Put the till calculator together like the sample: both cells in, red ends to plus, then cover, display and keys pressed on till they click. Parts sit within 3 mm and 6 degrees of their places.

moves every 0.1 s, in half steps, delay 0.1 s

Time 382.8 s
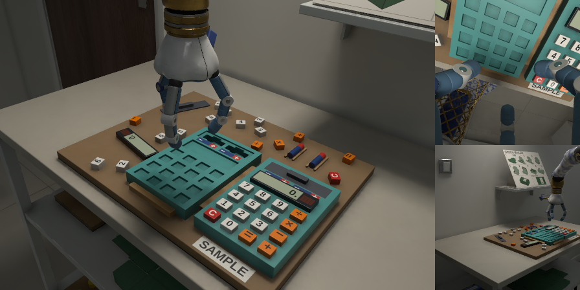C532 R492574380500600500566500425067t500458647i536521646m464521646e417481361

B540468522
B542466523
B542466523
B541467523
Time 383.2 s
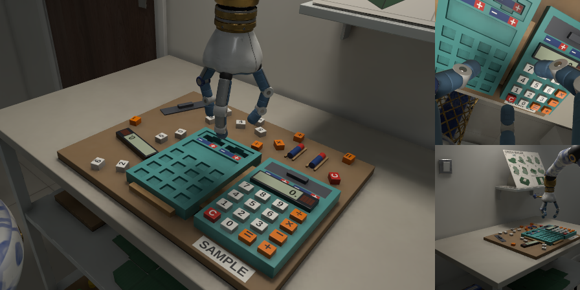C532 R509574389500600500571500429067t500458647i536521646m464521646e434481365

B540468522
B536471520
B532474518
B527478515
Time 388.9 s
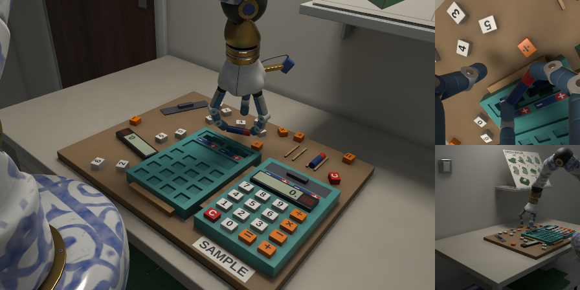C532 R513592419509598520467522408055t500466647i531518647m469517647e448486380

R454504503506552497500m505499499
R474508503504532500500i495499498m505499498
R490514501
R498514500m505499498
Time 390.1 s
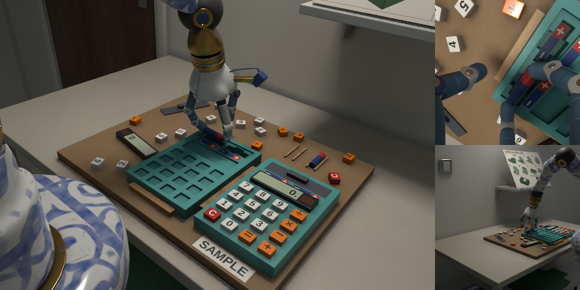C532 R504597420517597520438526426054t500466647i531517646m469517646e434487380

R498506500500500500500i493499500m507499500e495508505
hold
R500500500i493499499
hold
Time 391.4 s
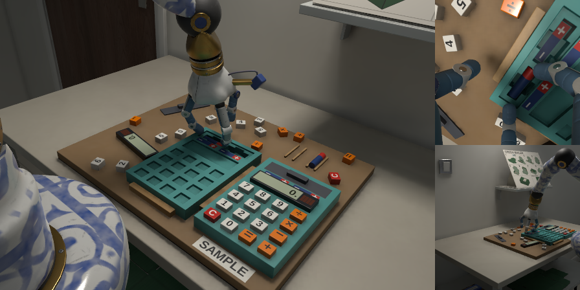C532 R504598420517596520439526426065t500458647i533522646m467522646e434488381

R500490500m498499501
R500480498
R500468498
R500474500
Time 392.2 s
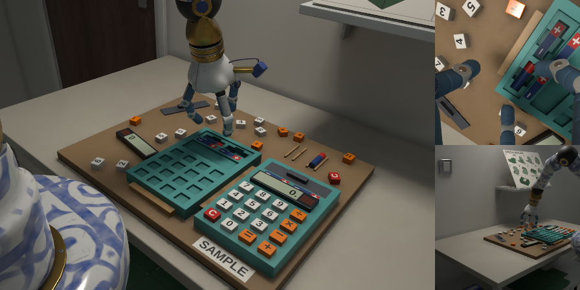C532 R504592420517596520439526426068t500458647i536521647m464521647e432485379

R516502496491464495500
R527502493487440491500
R535502490482418488500
R539502487482408488500
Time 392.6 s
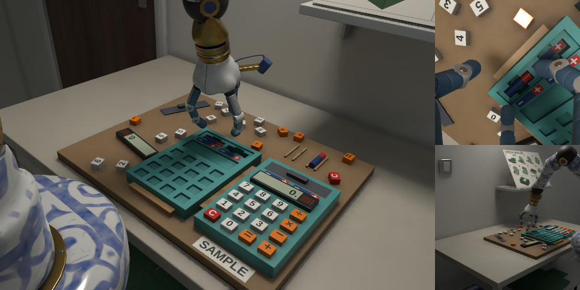C532 R507592419516597519461523411068t500459647i536521647m464521647e437484379

R539500487482406488500
R539500487482406488500e548496494
R539498489482406488500e546498495
R539500487483406490500e549498490
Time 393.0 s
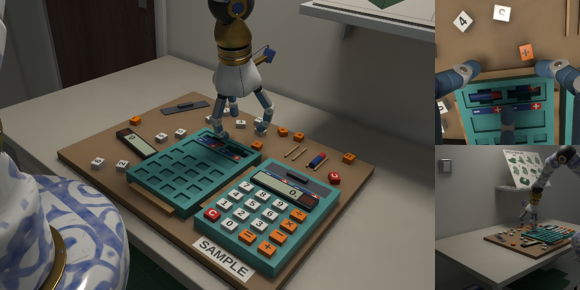C532 R514593417514598516523513403068t500459647i536521647m464521647e448483377

R541500487485406492500e551498488
R539500487485406492500
R539498487485404492500
R539498489487404493500
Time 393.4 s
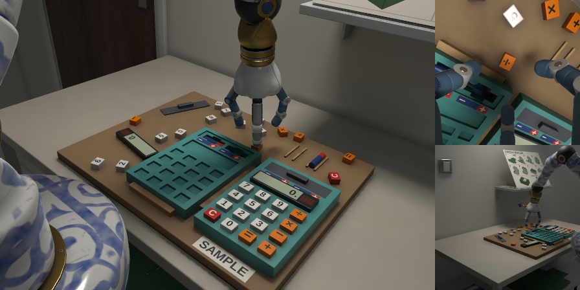C532 R524593414511599512586497450068t500459647i536521647m464521647e459483375

R539500487487404495500
R539502487487404495500
R539500487487404495500
R539500489489404495500
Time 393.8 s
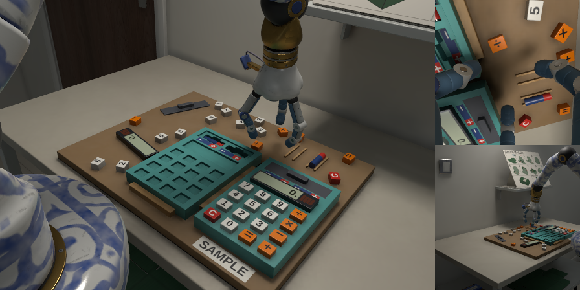C532 R533593411508599509597491520068t500459647i536521647m464521647e471483371

R539500489492406497500
R539500487490404497500e541514485
R539500487490404497500e539516487
R537500490492404499500e542516483
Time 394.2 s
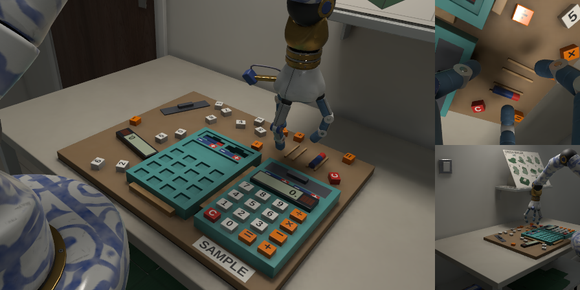C532 R541592409505600506558492581068t500459647i536521647m464521647e481486368

R539500487492404501500e544518481
R539500487494404501500e542520481
R539500489494404501500
R537500490494404503500
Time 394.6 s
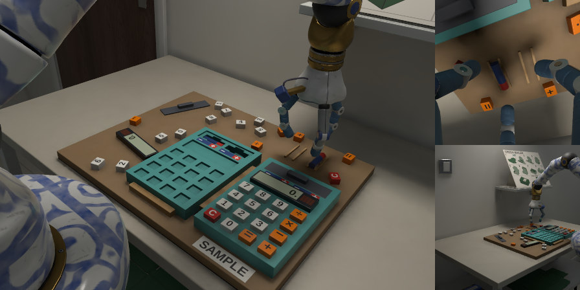C532 R550592406502600503489497599068t500459647i536521647m464521647e490490364

R537502490494406503500
R529516490496428502500
R517528494498452502500
R510520497500476500500
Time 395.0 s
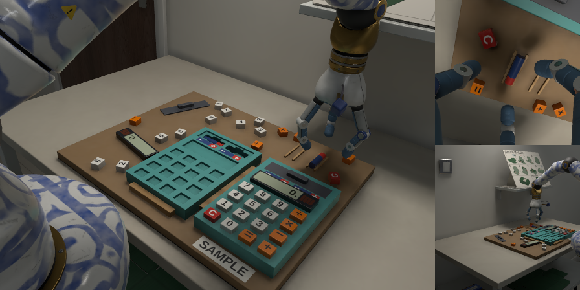C532 R557594404500600500431500572068t500459647i536521647m464521647e499496360

hold
R498500500
hold
R500500500
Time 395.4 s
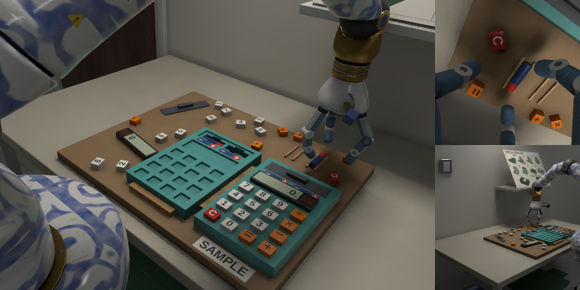C532 R558596403500600500423500564068t500459647i536521647m464521647e500498360

hold
R500508500
R500526502
R500534502
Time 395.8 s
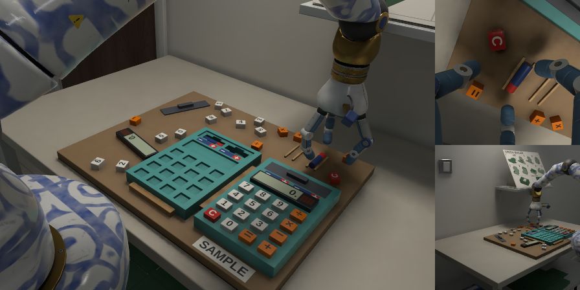C532 R559598404500600500424500565068t500459647i536521647m464521647e500498360

R500530502
R500518500
hold
R500502500
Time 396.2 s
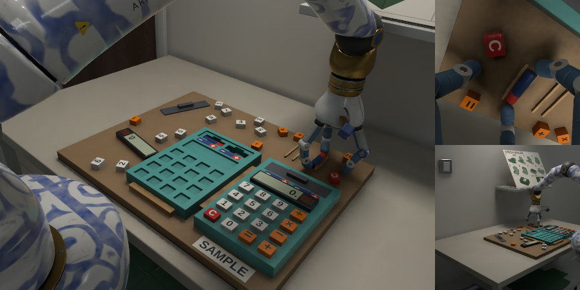C532 R559604404500600500424500565068t500459647i536521647m464521647e502501361

R500500500
hold
Rt500505500i496497500m504497500
hold
Rt500506500i496497500m504497500
Rt500502500i498499500m502499500
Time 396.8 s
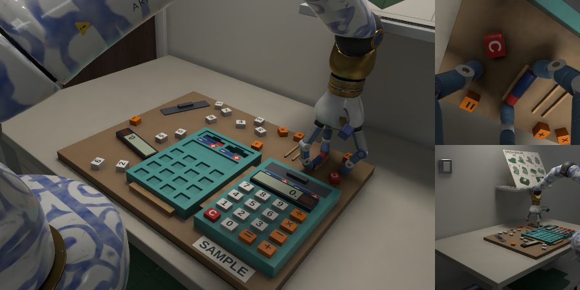C532 R559604404500600500424500565061t500462647i534519647m466519647e502502361

Rt500505499i494497499m506497499
Rt500507498i491495497m509495497
R500494500i491495497
R500486500t500498500i499500500m502500500
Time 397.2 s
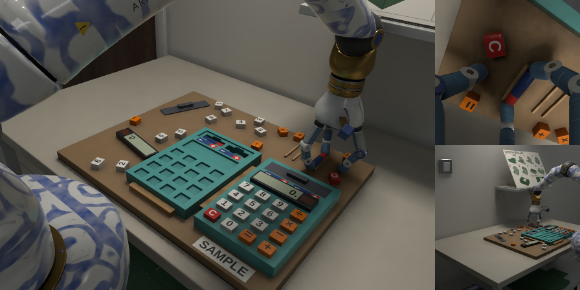C532 R559604404500600500424500565053t500468646i531517646m469517646e502502361

R500472500t500495501i499502501
R500460500m502502501
R492456499500508500500t500498501m503501501
R476462499500522500500i497501500m503501500
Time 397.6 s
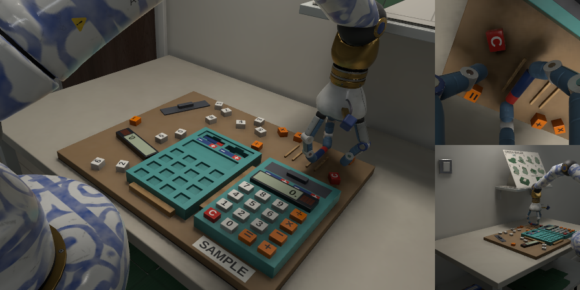C532 R559598404500600500424500565055t500466646i532517647m469517647e501499360

R452474500500542500500i497500500
R428488501500566500500
R413496500500582500500i496499499m503500499
R409498501500586500500m503499499e430456520
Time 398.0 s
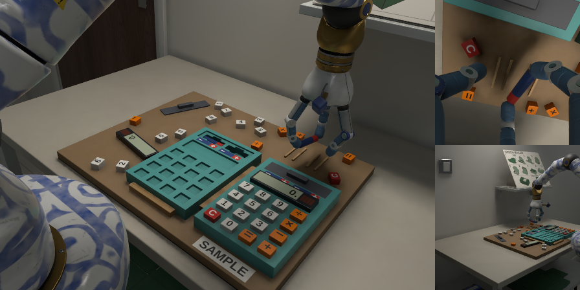C532 R549593404500600500448500585056t500465647i531518647m469518647e493489361

R407498501500586500500i496499499m504499499
R407498501498586500500i496499499
R409498501498586502500
R409500501500586502500
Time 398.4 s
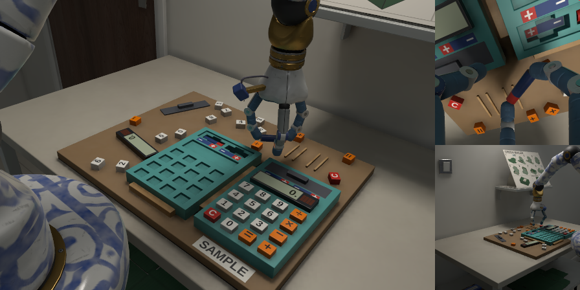C532 R528592404501600500510500599055t500465647i531518647m469518647e477480364

R421504499500574500500i495499499m505499499
R443510499500554500500m505498499
R468516500500532502500
R488520499
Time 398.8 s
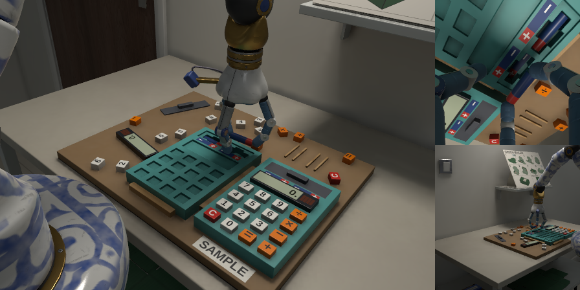C532 R512594404500600500560499580055t500465647i531518647m469518647e465476365

R498514500i495498499
Rm506499499
R500500500
Ri494499498m506499498
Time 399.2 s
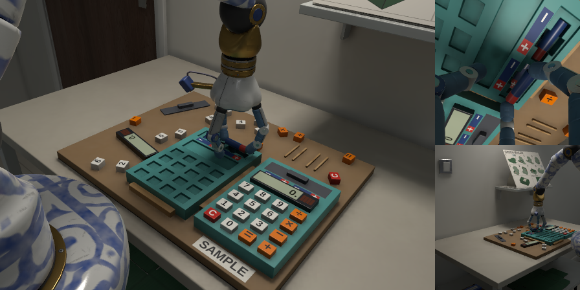C532 R510596404499600500564500577054t500465647i531517647m469517647e465477367

hold
Rm506499498
R500502502498502498500
R498506504498504496500
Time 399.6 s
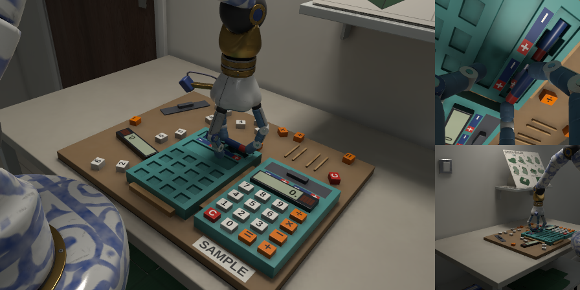C532 R510597404499600500564500577054t500465647i531517646m469517646e465477367

R498508504498502498500
R500508502i493500499
R500506500m507499499
hold
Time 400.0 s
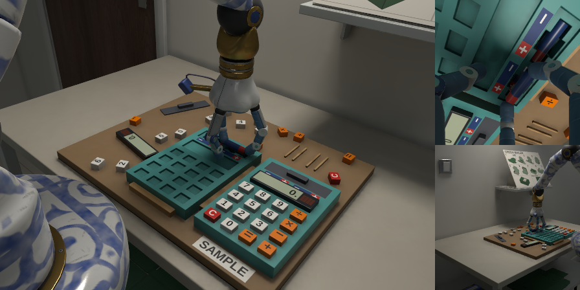C532 R510598404501600499565501576054t500465647i531517646m469517646e465478369

hold
Rm507500499
Rt500499500i494500499m506500499
Rt500493500i499503500m500503499
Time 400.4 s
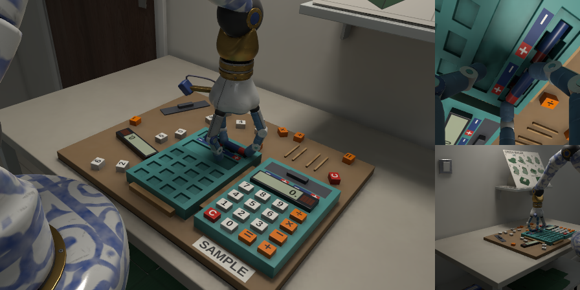C532 R510599404501600499565501576054t500465647i531518646m469517647e465478369

R502498502i501503500m499504499
Ri502503500m498504499
R500498500i502502500
Rt500499500i503501500m497501500
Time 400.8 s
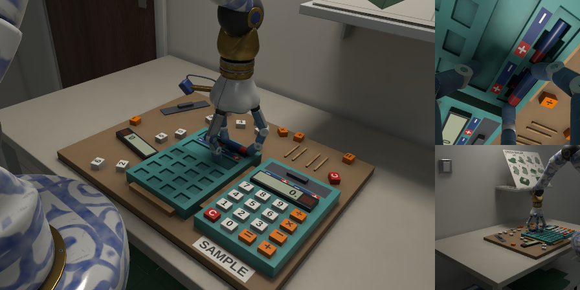C532 R510598404501600499565501576062t500459647i532521647m468521646e465478369

Ri504500500m497500501
R500496500m497499501
R500492500
R500480500
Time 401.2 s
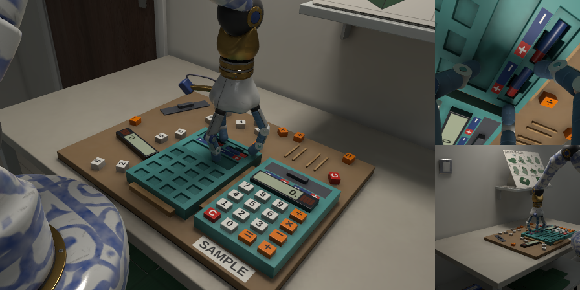C532 R510598404501600499565501576067t500458647i535521647m465521647e465478368

R500468500
R500472500
hold
hold
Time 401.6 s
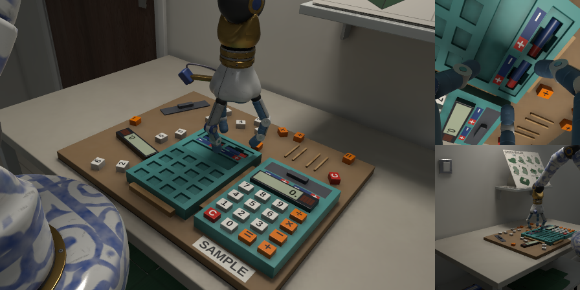C532 R510593404501600499565500576068t500458647i536521647m464521647e463476366

hold
hold
hold
R490500517500504500500t500504500i497498500m504498500
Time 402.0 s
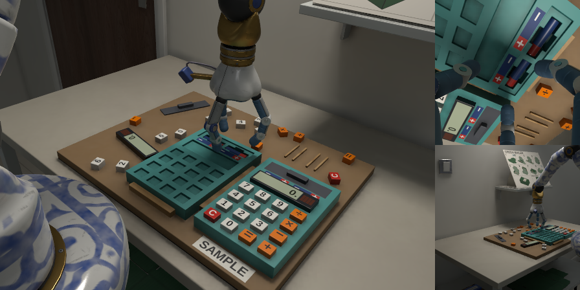C532 R510593404501600499565501576068t500458647i536521647m464521647e463476366

R480498539500508500500t500510500i492495500m508495500
R466498569500512500500t500512500i490494500m511494500
R453500594502518500500t500512500i489494500m511494500
R446502603502520500500t500512500i489494500m511494500
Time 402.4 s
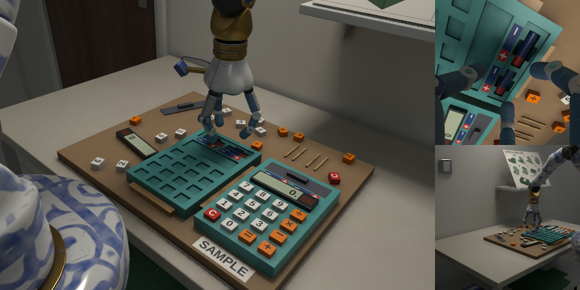C532 R506592413500600499569501572052t500467647i530517647m470517647e461478370

R446500605502520500500t500512500i489494500m511494500e464542549
R448498605502520500500t500503499i497498499m503498499
R446500605502518500500t500506498i493495497m508495497
R446500605502518500500t500503500i497498500m503498500
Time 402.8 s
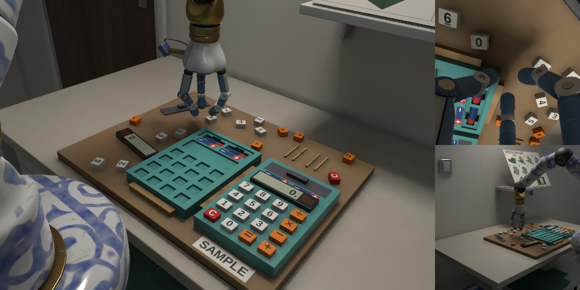C532 R493592436500600499580501560026t500480647i519511647m482511647e453487380

R450504601502518500500t500503499i496498499m504498499
R461518577502514500500t500505498i494497497m506497497
R474532549502510502500t500499500i501501500m499500500
R487524526t500501500i498499500m502499500
